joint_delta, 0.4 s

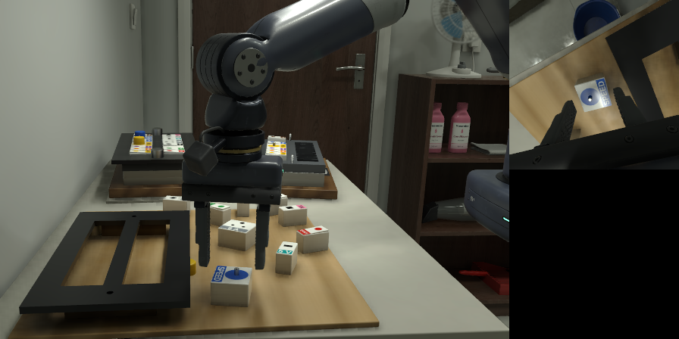R joints -23 64 49 0 67 -57, 624 239 62, 0 0 -100, 98 -18 0, 56. Torso joints 504. Base. Camera 664 823 308, -11 -97 -23, -99 10 2

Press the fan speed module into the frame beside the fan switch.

R500517503500480500500 B500500500
